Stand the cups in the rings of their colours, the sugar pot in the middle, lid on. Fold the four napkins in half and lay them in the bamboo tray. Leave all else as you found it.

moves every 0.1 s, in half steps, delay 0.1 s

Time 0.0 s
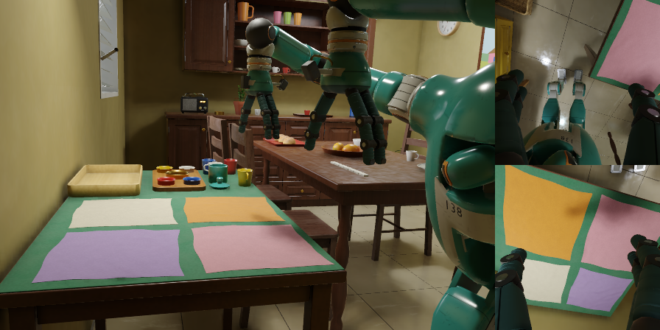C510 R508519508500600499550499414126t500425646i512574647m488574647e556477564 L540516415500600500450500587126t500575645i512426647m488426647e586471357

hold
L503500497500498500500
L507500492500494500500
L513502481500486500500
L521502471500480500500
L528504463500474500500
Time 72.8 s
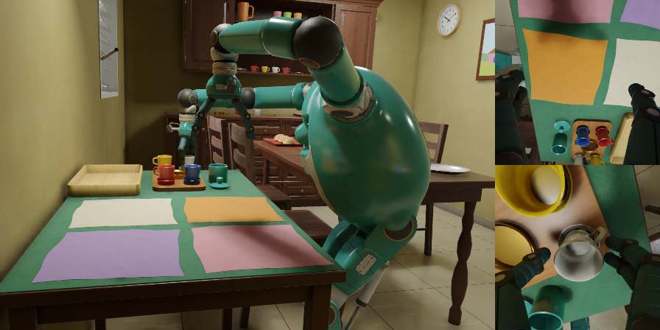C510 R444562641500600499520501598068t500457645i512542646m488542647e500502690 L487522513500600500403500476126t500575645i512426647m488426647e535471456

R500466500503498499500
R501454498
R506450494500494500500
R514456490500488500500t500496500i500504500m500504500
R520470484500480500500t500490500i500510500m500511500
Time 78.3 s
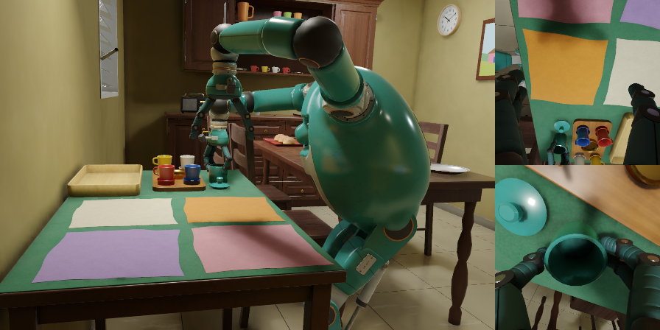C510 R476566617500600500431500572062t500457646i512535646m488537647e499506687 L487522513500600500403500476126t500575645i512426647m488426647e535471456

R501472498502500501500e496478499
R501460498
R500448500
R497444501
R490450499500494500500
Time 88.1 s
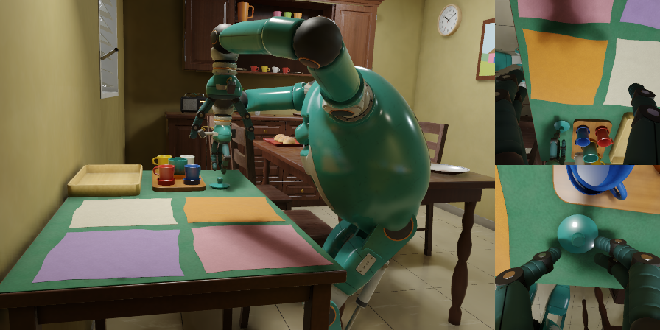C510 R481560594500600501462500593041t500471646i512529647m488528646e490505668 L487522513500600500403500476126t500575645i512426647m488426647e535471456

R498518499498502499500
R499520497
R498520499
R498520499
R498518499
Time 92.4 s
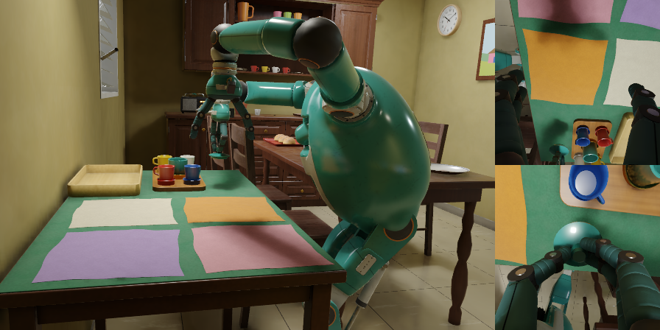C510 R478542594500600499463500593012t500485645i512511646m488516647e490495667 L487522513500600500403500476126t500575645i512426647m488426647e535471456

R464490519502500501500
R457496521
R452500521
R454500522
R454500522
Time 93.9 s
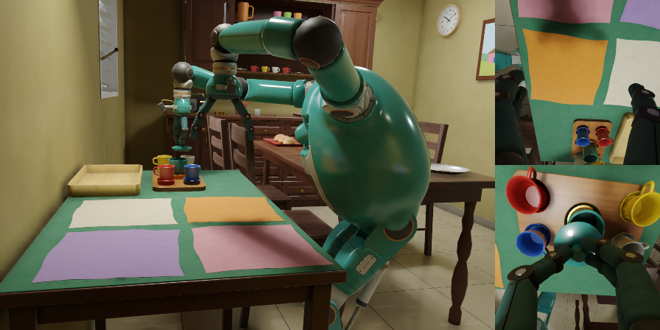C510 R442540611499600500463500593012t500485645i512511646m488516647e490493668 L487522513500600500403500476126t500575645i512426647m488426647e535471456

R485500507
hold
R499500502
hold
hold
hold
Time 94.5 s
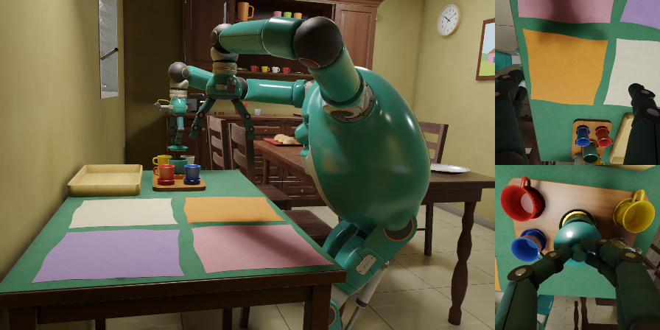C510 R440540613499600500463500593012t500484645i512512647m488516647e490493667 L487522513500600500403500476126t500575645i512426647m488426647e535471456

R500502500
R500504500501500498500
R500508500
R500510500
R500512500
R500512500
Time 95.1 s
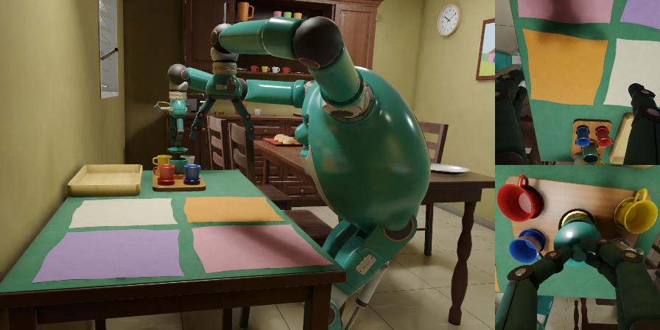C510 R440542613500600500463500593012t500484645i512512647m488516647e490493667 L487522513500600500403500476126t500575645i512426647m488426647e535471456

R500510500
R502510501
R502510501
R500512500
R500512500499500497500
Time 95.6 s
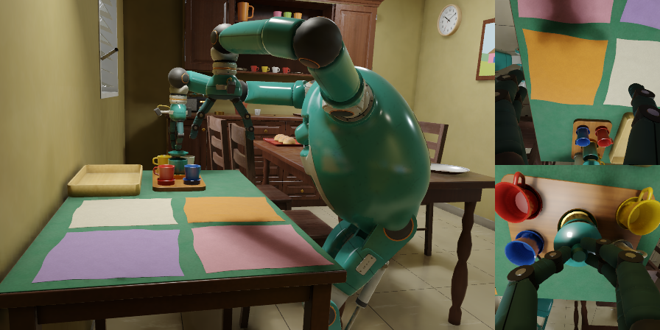C510 R440545613500600500463500593012t500484645i512512647m488516647e490495667 L487522513500600500403500476126t500575645i512426647m488426647e535471456

R500512500
R500510500500500500500
R500510500
R500510500
R500512500
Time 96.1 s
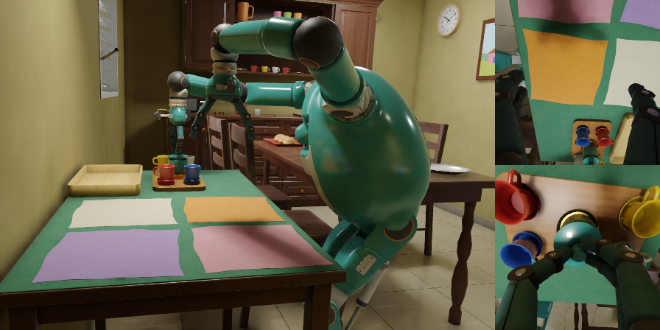C510 R440548613500600500463500593012t500484645i512512647m488516647e490497667 L487522513500600500403500476126t500575645i512426647m488426647e535471456

R500512500
R500510500
R500512500
R500512500
R500500500t500509497i500495498m500490496
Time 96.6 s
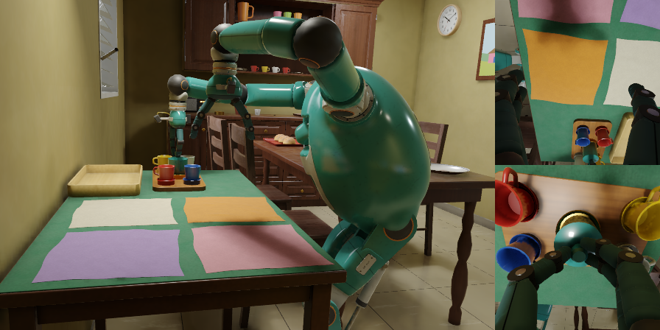C510 R440551613500600500463500593012t500484645i512512647m488516647e490498667 L487522513500600500403500476126t500575645i512426647m488426647e535471456

hold
hold
Rt500510496i500495498
hold
hold
hold
hold
R500504500
hold
Rm500489496
R500506500t500511496i500494498
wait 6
R500500500
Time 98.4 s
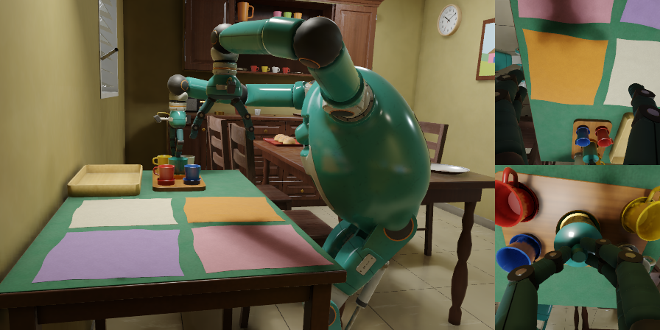C510 R440551613500600500463500593011t500485645i512511646m488515647e490498667 L487522513500600500403500476126t500575645i512426647m488426647e535471456

hold
hold
hold
R500500500
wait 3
R500502500t500508497i500496498m500492497
R500504500t500502499i500499499m500498499
R500506500t500499500i500501500m500501500
Rt500498500i500502500m500502500
Rt500497500i500504500m500503500
Rt500496500i500506500m500504500
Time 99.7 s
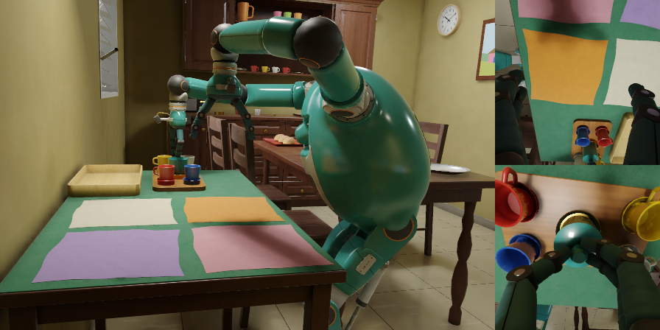C510 R440551613500600500463500593015t500483645i512513646m488517647e490499667 L487522513500600500403500476126t500575645i512426647m488426647e535471456

Rt500488500i500515500m500511500
Rt500490500i500513500m500509500
Ri500509500m500506500
Rt500498500
hold
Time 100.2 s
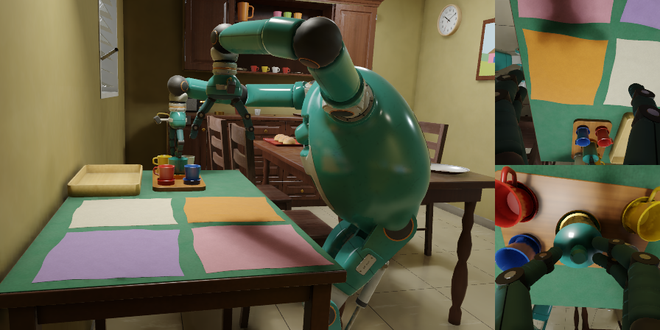C510 R440551613501600500463500593038t500472645i512527646m488527647e490499667 L487522513500600500403500476126t500575645i512426647m488426647e535471456

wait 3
R500492500t500493500i500506500m500507500 L500502500t500493500i500507500m500507500
R502482501 L503504499t500488500i500512500m500512500
R502470501t500495500i500505500 L504508499t500489500i500511500m500511500
R503460499500498500500 L504514499t500491500i500511500m500511500
R505456493500494500500 L505516498500502500500t500493500i500511500m500511500
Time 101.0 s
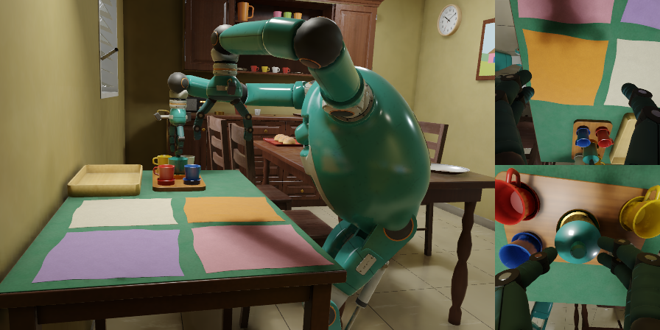C510 R440548613500600500463500593051t500465646i512533646m488534647e490497667 L487523513500600500403500476110t500564646i512437647m488437647e535471456

R512460485500490500500 L507518498t500494500i500511500m500511500
R522474474500482500500 L507518498t500494500i500511500m500511500
R531486466500476500500 L507518498t500494500i500511500m500511500
R535496461500472500500 L507518498500502500500t500493500i500511500m500511500
R539502456500468500500 L507518498t500492500i500511500m500511500
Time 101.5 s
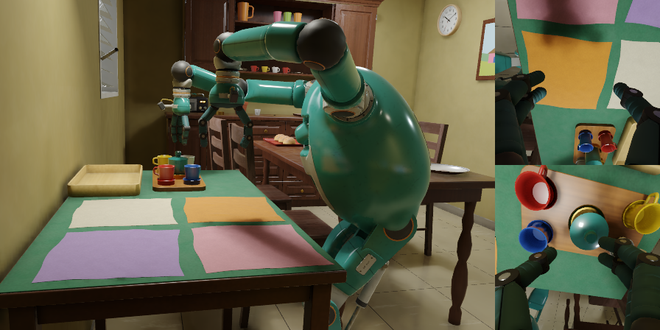C510 R444539608500600500451500587052t500465646i512534646m488534647e489493666 L489528513500600500403500477084t500554646i512453647m488453647e537472455

R539504454500468500500 L507516498t500491500i500505500m500505500
R539504454500468500500 L507516498t500491500i500505500m500505500
R539504454500468500500 L507518498500502500500t500491500i500504500m500504500
R539504454500466500500e495496477 L507518498t500491500
R539504454501468498500 L507518498t500495499i500506499m500506499
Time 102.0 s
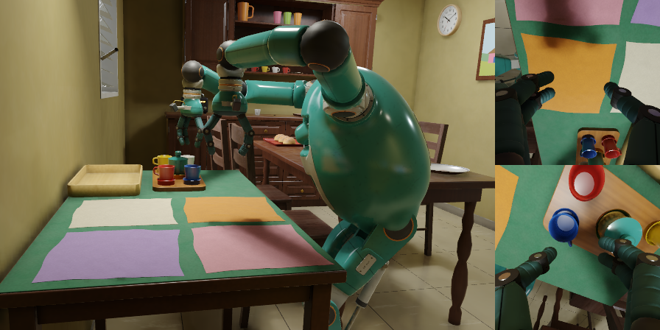C510 R455540596499600500427500569052t500465646i512534646m488534647e488494661 L491533512500600500402500478060t500541646i512464647m488464647e538473454

R539502456501468498500 L507518498i500501500m500501500
R539504454500468500500 L507518498500502500500t500499500
R539504454500468500500 L507516498t500499500i500498500m500498500
R539504454500468500500 L507516498
R539502456500468500500 L507518498
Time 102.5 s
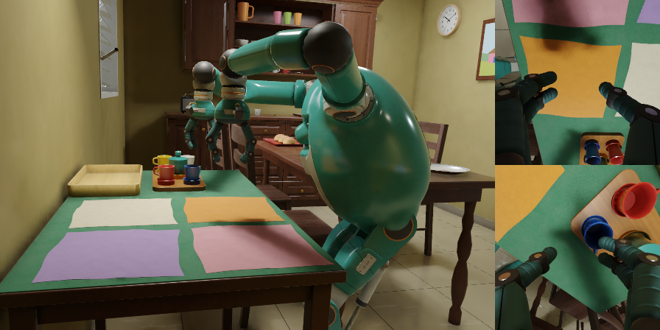C510 R466541583500600500410500543052t500465646i512534646m488534647e487494654 L493537512500600500402500480052t500536646i512466647m488466647e539474453

R539502456500468500500 L506518500500502500500
R539504454501466498500 L506518500
R539504454501466498500 L507518498
R539504454500468500500 L507518498
R539504454500468500500 L507516498500502500500
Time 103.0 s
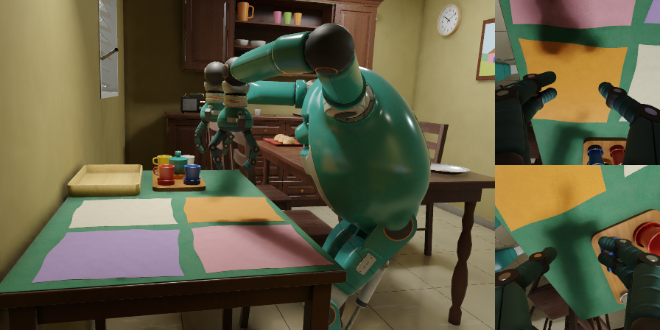C510 R477541571500600500401500513052t500465646i512534646m488534647e487495644 L495542512500600500402500481053t500536645i512466647m488466647e540475453

R538504458500470500500 L507518498
R534512463500472500500 L507522498
R528522468500476500500 L504524499
R519536477500484500500 L503530499
R508546488498492499500 L502536501500502500500
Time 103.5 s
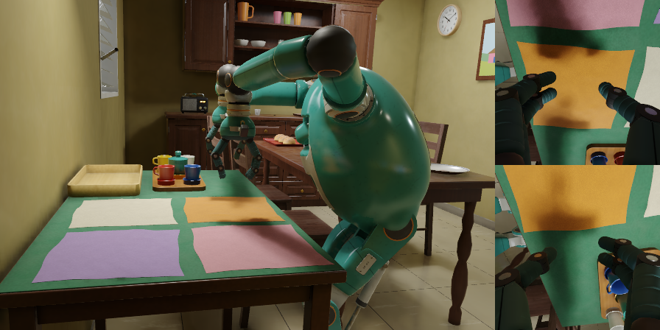C510 R487544560499600500401499486052t500465646i512534646m488534647e487496634 L496548511500600500402500481053t500536645i512466647m488466647e541476453

R504550495e500522500 L500534500
R500546500 L500530500
R500534500500500500500 L500522500
R500520500 L500514500
R500510500
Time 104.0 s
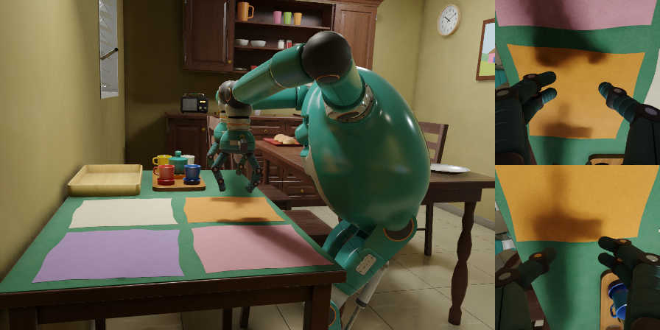C510 R488556559500600500402500482052t500465646i512534646m488534647e488502633 L496556511500600500402500482053t500536645i512466647m488466647e539478453

L500502500
hold
hold
R500502500 L500504500
R500506500 L500506500
R501512498 L500512500
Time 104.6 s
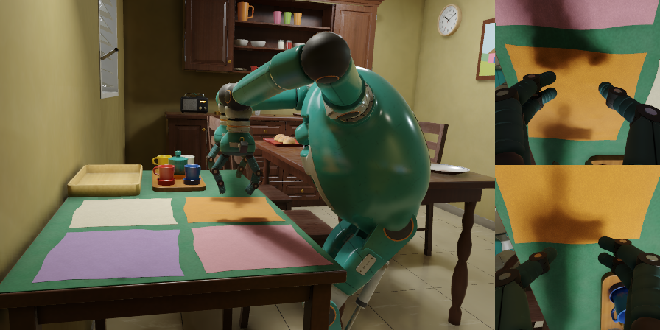C510 R488557559500600500402500482052t500465646i512534646m488534647e488503633 L496557511500600500402500482053t500536645i512466647m488466647e538479453

R501518498 L500518500
R501524496 L500524500
R501526496 L500526500
R501526496 L500528500
R501526496 L500528500
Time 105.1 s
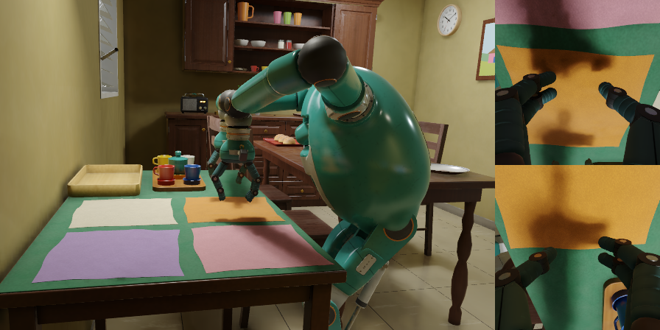C510 R488563558500600500402500482052t500465646i512534646m488534647e488506632 L496563511500600500402500482053t500536645i512466647m488466647e537480453

R501528496 L500528500e487504506
R501528496 L500526500
R501524496 L500522500500500500500
R501520496 L503520499
R501514498 L500516500
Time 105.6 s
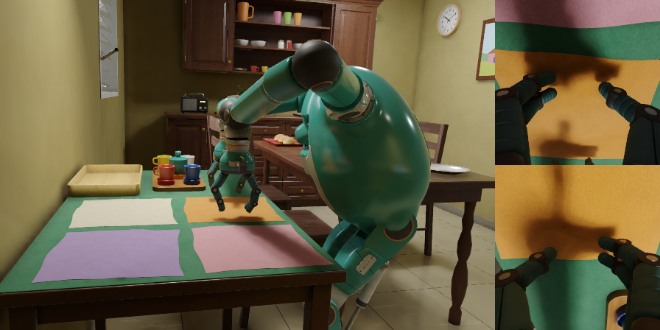C510 R489570557500600500402500482052t500465646i512534646m488534647e489510631 L496570511500600500402500482053t500536645i512466647m488466647e534482453

R501508498 L500510500
R500504500 L500504500
hold
hold
hold
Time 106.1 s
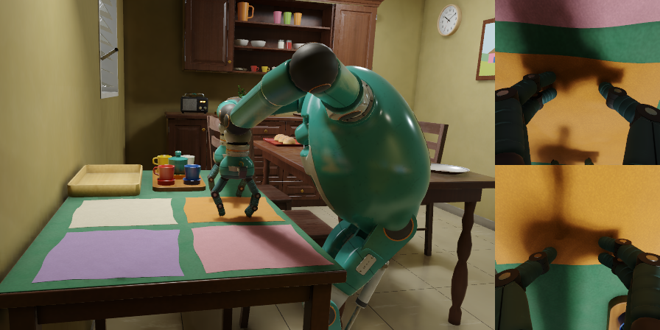C510 R489572557500600500402500482052t500465646i512534646m488534647e489512631 L496572511500600500402500482053t500536645i512466647m488466647e533483454

R500500500
R500502500 L500502500
R500506500 L500504500
R500506500 L500506500
R500506500 L500506500
L500504500
R500504500 L500504500
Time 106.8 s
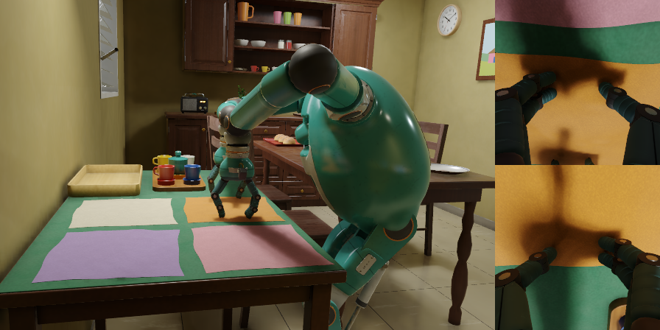C510 R489573557500600500402500482052t500465646i512534646m488534647e489512631 L496573511500600500402500482053t500536645i512466646m488466646e533484454

R500506500
R500506500
R500506500
hold
R500506500t500499500 L500506500
Lm500499501
Li500499501
L498504499
Rt500499501
Ri500501500
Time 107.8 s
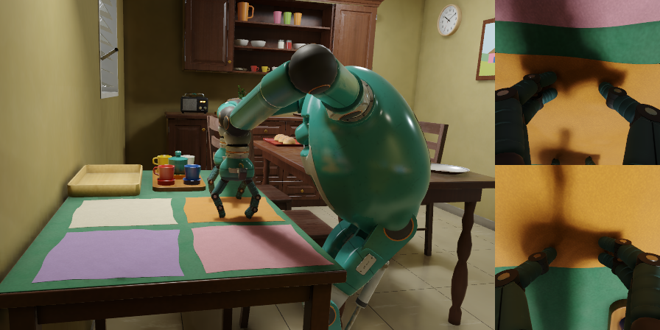C510 R489574557500600500402500482052t500465645i512534646m488534647e490513631 L497573511501600500402501482052t500536645i512466646m488466646e533484454

Rt500502500i500498500m500497500 Lt500498500i500501500m500501500
Rt500509499i500493499m500493499 Lt500493499i500505499m500505499
R500504500t500515497i500489498m500488498 Lt500497500i500502500m500502500
Rt500515497i500490498m500489498 Lt500493499i500506500m500506500
R498504499t500513497i500490498m500490498 Lt500489498i500511499m500511499
Rt500505500i500494500m500494500 Lt500484495i500515497m500515497
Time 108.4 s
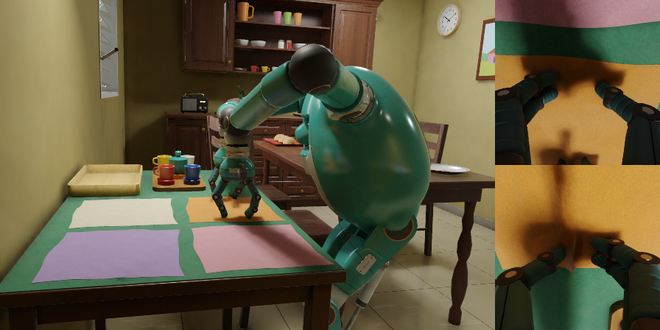C510 R489574557500600500402500482028t500479643i512523645m488524645e490513631 L497573511501600500402501482044t500529645i512468646m488468646e533484454

R500504500t500501501i500497501 L498502499t500489497i500512498m500512498
Rt500498502m500499501 Lt500510503i500494502m500494502
R500500500i500500501 L500500500500500500500t500514504
Rm500499501 Li500491502m500491502
Rt500499501i500499501 Li500493501m500493501
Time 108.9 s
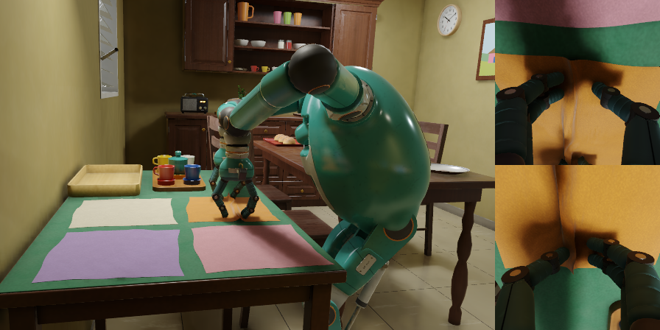C510 R489574557500600500402500482021t500482644i512519645m488520645e490513631 L496573511500600500402500482037t500529645i512474646m488474646e533484454

Rm500498500 Li500494501m500494501
Rt500500501i500499500 Li500494501m500494501
Ri500499500
Rm500498500 Li500495501m500495501
Rm500499500
Rt500501500i500498500m500499500 Lt500497500i500501500m500501500
Rt500507497i500493498m500494498 Lt500495500i500504500m500504500
R500504500t500516494i500487496m500487496 Li500505500m500505500
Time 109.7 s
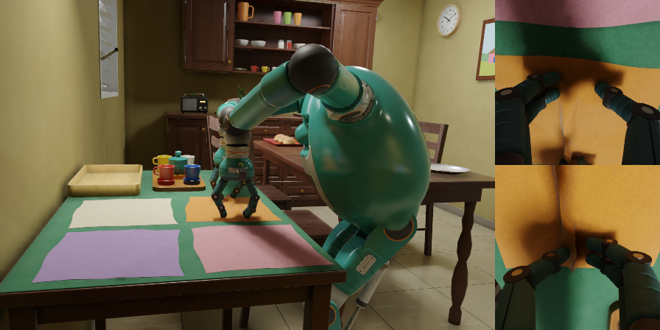C510 R489574557500600500402500482018t500483644i512518646m488518646e490513631 L496573511501600500402501482042t500530645i512470646m488470646e533484454

Rt500520491i500483494m500484494 Lt500495500
R500502500t500515493i500486495m500487495 Lt500495500i500505500m500505500
R500502500t500510495i500489496m500490496 L500506500t500495500i500505500m500505500
R500504500t500511495 Lt500495500i500505500m500505500
R498506499m500490496 L501504498t500495500i500505500m500505500
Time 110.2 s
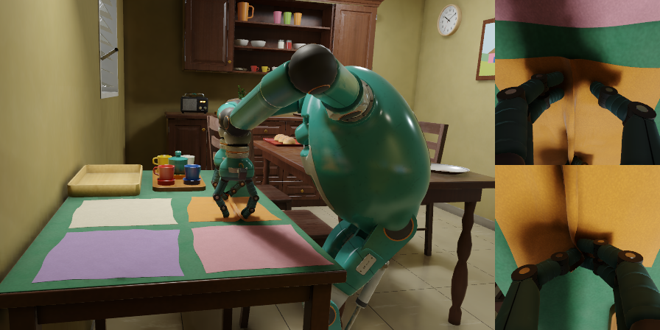C510 R489575557500600500402500482000t500495640i512507643m488507643e490513631 L496573511500600500402500482031t500524646i512475647m488476646e533484454

R498508499i500489496 Lt500495500i500505500m500505500
Rt500511495m500489496 Lt500495500i500505500m500505500
R500506500 L500506500t500495500i500505500m500505500
Rt500512495 Lt500494500i500505500m500505500
R500506500t500513494i500489495m500489495 Lt500499500i500505500m500505500
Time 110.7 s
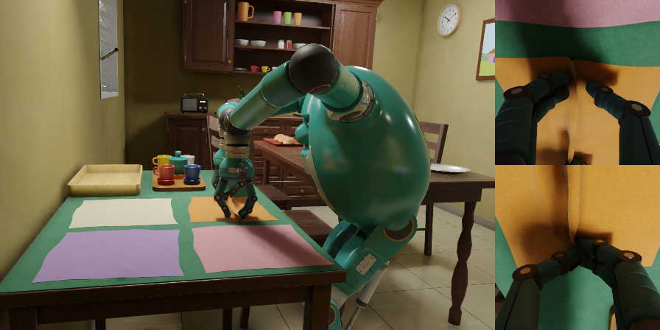C510 R489575557500600500402499482000t500495640i512506643m488506643e490513631 L496573511500600500402500482019t500519646i512482647m488483647e533484454

R500504500i500488495m500488495 Li500505500m500505500
L504504499i500505500m500505500
Rt500513493 Li500505500m500505500
Ri500487495 Li500505500m500505500
Li500505500m500505500
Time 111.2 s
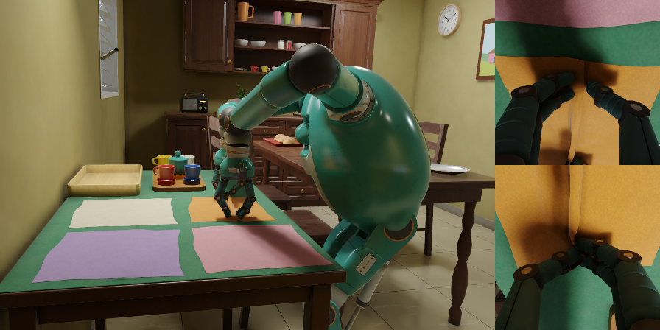C510 R489575557500600500402500482000t500496641i512507644m488506644e490513631 L496573511500600500402500482013t500519646i512488647m488489647e533484454

Ri500487494 Li500506500m500506500
Rt500514493m500487494 L500506500i500506500m500506500
Li500506500m500506500
R498504499 Li500507499m500506499
L496504499t500495498i500504498m500504498
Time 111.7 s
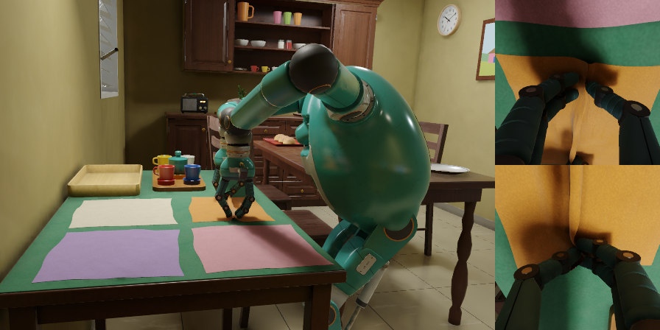C510 R489575557499600500402499482000t500496641i512506644m488506644e490513631 L497573512501600500402501482007t500519646i512494648m488495647e533484454

R498506499 Lt500486495i500510495m500510495
Lt500478490i500515491m500515491
Lt500478489i500516491m500516491
R500504500 L501504498
hold
Ri500486494
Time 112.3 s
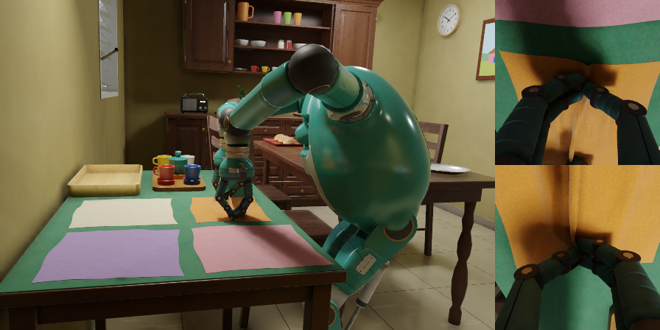C510 R489575556500600500402500482000t500496641i512506644m488506644e490513631 L496573512500600500402500482000t500512644i512499645m488500645e533484454

R499506502 L501504498
hold
hold
L501506498
hold
Rt500515492 L501504498
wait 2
R500504500m500486494 L501502498
R500500500 L501500498
R498496499 L501496498
R498492499 L500492500
R500486500i500485493m500486493 L500488500t500481490
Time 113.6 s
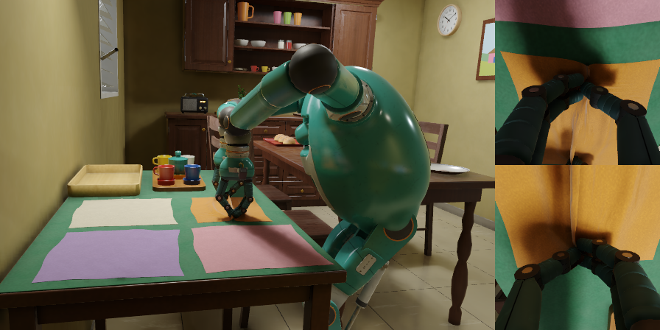C510 R489574556500600500402500482000t500496642i512506645m488506645e490513631 L497573511501600500402501482000t500512644i512500645m488501645e533484454

R500484500t500516491 L500484500
R500482500 L499482502
R500478500 L499480502
R500474500 L498476499
R498472499 L498472499
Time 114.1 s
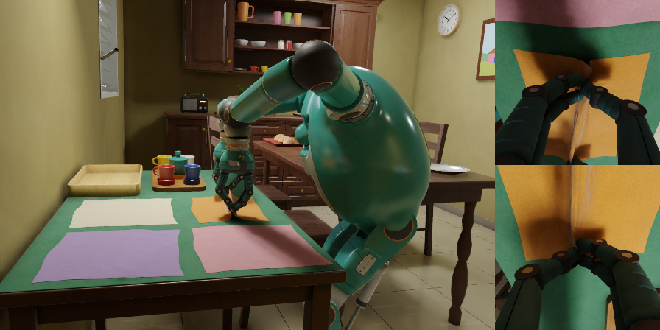C510 R489569556500600500402500482000t500496642i512506645m488506645e489511631 L496568512500600500402500482000t500512644i512500645m488501644e534482453

R499470497 L498470499
R500468500503500499500 L500470500
R500468500 L499468502
R501468498500500500500 L497468501
R498468499 L498468499
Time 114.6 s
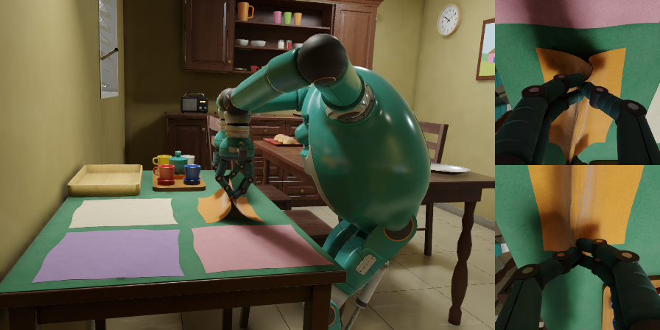C510 R488560556500600501402500482000t500496642i512506645m488506645e489506630 L496559512500600500402500482000t500512644i512500645m488501644e537479453

R498466499 L498468499
R500466500 L498468499
R500468500 L500468500
R498468499 L500468500
R499468497 L497468501
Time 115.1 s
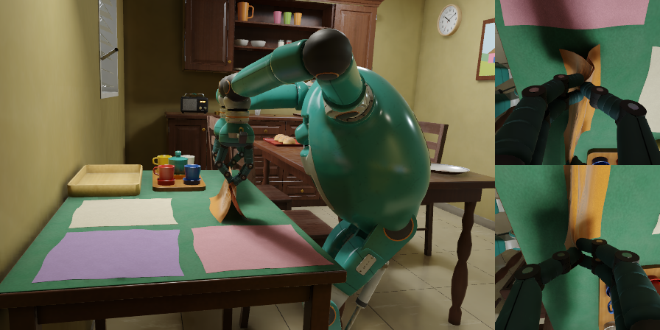C510 R488551556500600500402500482000t500496642i512506645m488506645e488501630 L496551512500600500402500482000t500512644i512500645m488501644e539477453

R498468499 L497468501
R500468500e499474497 L498470499
R500470500 L498472499
R498474499 L500476500
R498482499 L500484500
